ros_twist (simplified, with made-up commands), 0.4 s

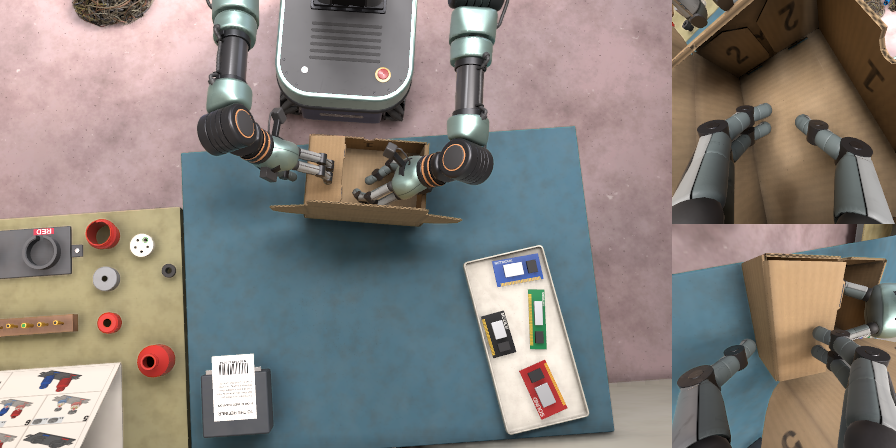R 627 -41 952, 8 52 -85, 0 86 52, 62, tips 0 -40 145, 12 39 147, -12 39 147. L 630 72 887, 9 -68 -73, -85 33 -41, 26, tips 0 21 144, 12 -21 147, -12 -22 147. Base. Camera 900 31 2161, -15 -1 -99, -7 100 0

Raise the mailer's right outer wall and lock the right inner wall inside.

right_twist: {linear: {x: 0.003, y: 0.006, z: -0.029}, angular: {x: -0.11, y: 0.14, z: 0.06}}
right_gripper: {position: 0.049}
right_thumb: {thumb_x: 0.000, thumb_y: 0.020, thumb_z: -0.001}
right_index: {index_x: 0.000, index_y: -0.016, index_z: 0.001}
right_middle: {middle_x: 0.000, middle_y: -0.018, middle_z: 0.000}
left_twist: {linear: {x: 0.000, y: 0.000, z: 0.000}, angular: {x: 0.00, y: 0.00, z: 0.00}}
left_gripper: {position: 0.042}
left_thumb: {thumb_x: 0.000, thumb_y: 0.000, thumb_z: 0.000}
left_index: {index_x: 0.000, index_y: 0.000, index_z: 0.000}
left_middle: {middle_x: 0.000, middle_y: 0.000, middle_z: 0.000}
cmd_vel: {linear: {x: 0.000, y: 0.000}, angular: {z: 0.000}}
